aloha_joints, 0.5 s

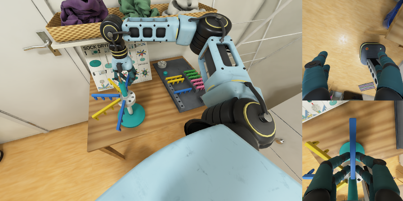R joints 109 44 -100 98 -76 92 3, 478 -181 222, -3 0 -100, -64 -77 2, 5, tips 19 -10 130, 19 11 130, -19 11 130, -19 -10 130. L joints 22 102 -11 123 -74 94 -60, 354 378 236, 0 0 -100, 0 -100 0, 112, tips 19 66 131, 19 -66 131, -19 -66 131, -19 66 131. Torso joints 631. Base. Head -38 54. Camera 111 -44 572, 46 -36 -81, -62 -79 0
[0.391, 1.789, -0.187, 2.144, -1.285, 1.635, -1.050, 1.00, 0.019, 0.066, 0.131, 0.019, -0.066, 0.131, -0.019, -0.066, 0.131, -0.019, 0.066, 0.131, 1.895, 0.772, -1.753, 1.719, -1.320, 1.599, 0.055, 0.05, 0.019, -0.010, 0.130, 0.019, 0.011, 0.130, -0.019, 0.011, 0.130, -0.019, -0.010, 0.130, 0.631, 0.000, 0.000, 0.000, -0.663, 0.943]

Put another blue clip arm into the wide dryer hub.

[0.392, 1.789, -0.188, 2.144, -1.285, 1.635, -1.050, 1.00, 0.019, 0.066, 0.131, 0.019, -0.066, 0.131, -0.019, -0.066, 0.131, -0.019, 0.066, 0.131, 1.886, 0.772, -1.759, 1.724, -1.334, 1.587, 0.058, 0.00, 0.019, 0.008, 0.120, 0.019, -0.020, 0.110, -0.019, -0.020, 0.110, -0.019, 0.018, 0.112, 0.631, 0.000, 0.000, 0.000, -0.662, 0.943]
